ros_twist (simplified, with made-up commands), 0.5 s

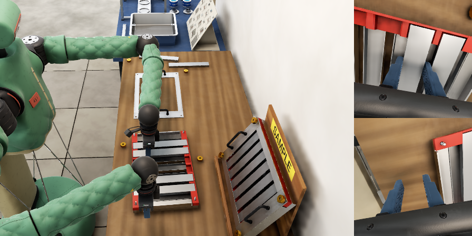R 661 -517 106, 0 0 -100, -7 100 0, 35. L 640 -182 40, -6 -1 -100, -11 99 0, 36. Base. Camera 746 -1233 1154, 1 75 -66, 100 0 2

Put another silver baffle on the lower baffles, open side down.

right_twist: {linear: {x: 0.000, y: 0.000, z: 0.000}, angular: {x: 0.00, y: 0.00, z: 0.00}}
right_gripper: {position: 0.035}
left_twist: {linear: {x: 0.000, y: 0.001, z: -0.001}, angular: {x: 0.00, y: -0.01, z: 0.01}}
left_gripper: {position: 0.051}
cmd_vel: {linear: {x: 0.000, y: 0.000}, angular: {z: 0.000}}
